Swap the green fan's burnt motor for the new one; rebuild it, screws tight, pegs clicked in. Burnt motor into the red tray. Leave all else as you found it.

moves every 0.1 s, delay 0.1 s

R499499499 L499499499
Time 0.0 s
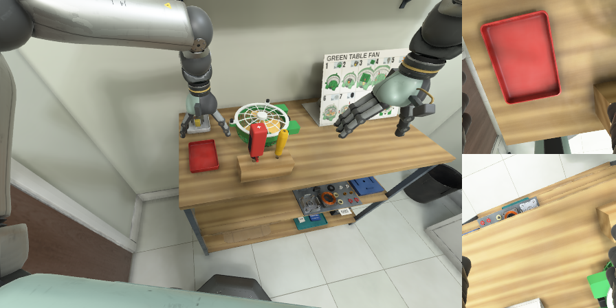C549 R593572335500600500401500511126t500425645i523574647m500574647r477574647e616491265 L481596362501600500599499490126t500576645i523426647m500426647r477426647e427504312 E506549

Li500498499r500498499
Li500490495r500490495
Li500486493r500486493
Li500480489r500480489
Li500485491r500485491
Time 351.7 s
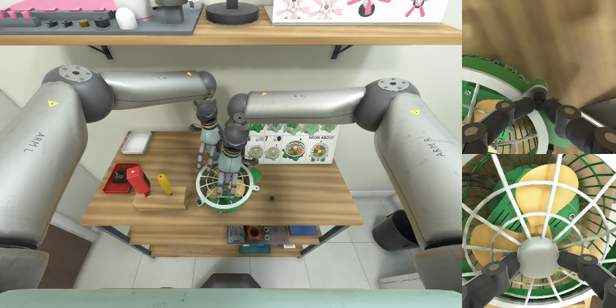C550 R497639338485599496502496400032t500474644i523578645m500524645r477577645e574545319 L487637369511599495545499589006t500513644i523402633m500489646r477401633e433540319 E500550

L499513498
L499515498
hold
L498513497
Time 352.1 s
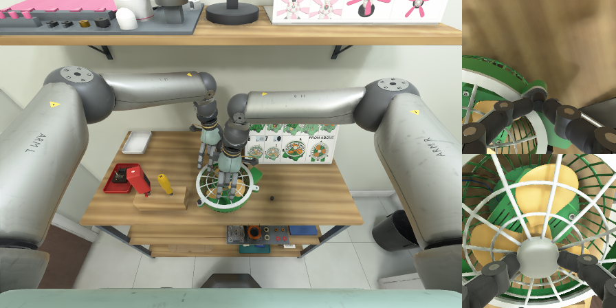C550 R497639339485599496502496400032t500474644i523578645m500524645r477577645e574545319 L488638370512599496545498589008t500512643i523403634m500487646r477401632e434541320 E500550

hold
Lt500496499i500501501m500512496
hold
Lt500494498i500502502m500514495r500501501
L498512496t500493498i500503502m500516494
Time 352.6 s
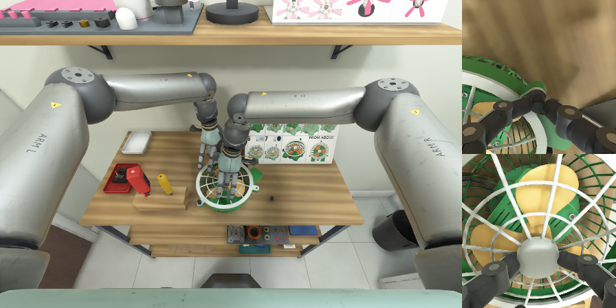C550 R497639339485599496502496400032t500474644i523578645m500524645r477577645e574545319 L488639369511599496545498589009t500513643i523404635m500487646r477401633e434541320 E500550

L498512497t500491498i500501501m500517494r500502501
L499509499t500490497m500517494
L499511499t500489496i500501500m500519493r500501501
L499512499t500488495i500499499m500520492r500505503
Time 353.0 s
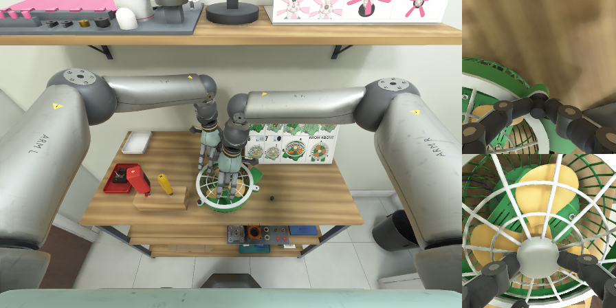C550 R497639339485599496501496400032t500474644i523578645m500524645r477577645e574545319 L487640369511599495545499589009t500514644i523405636m500487646r477403634e434541320 E500550

Lt500487495i500500499m500521491
Li500503502m500522491r500503502
Lt500486494i500505503m500523490r500503502
Lt500485494m500524490
Li500503502m500525489r500503502
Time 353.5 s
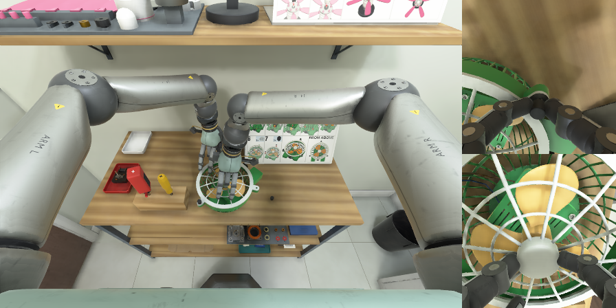C550 R497639339485599496501496400032t500474644i523578645m500524645r477577645e574545320 L487640369511599495545499589008t500513644i523409638m500487645r477409638e434542320 E500550

L499509498t500484493i500502502m500526488r500503502
L499505498t500483493i500502502m500527487
L499502499t500482492i500503502m500528486r500502501
L500500499i500501501m500530485r500502501
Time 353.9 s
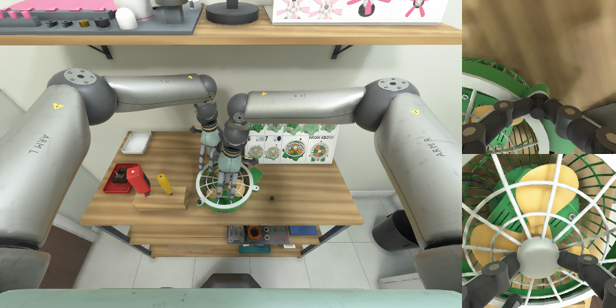C550 R497639338485599496502496400032t500474644i523578645m500524645r477577645e574545319 L487640369511599495545499589008t500513644i523411640m500487645r477412640e434541319 E500550

L500499498t500481491m500531484r500502501
Lt500480491m500532483r500502501
Lt500479490i500499499m500533482
Lt500478489i500498499m500533480r500502501
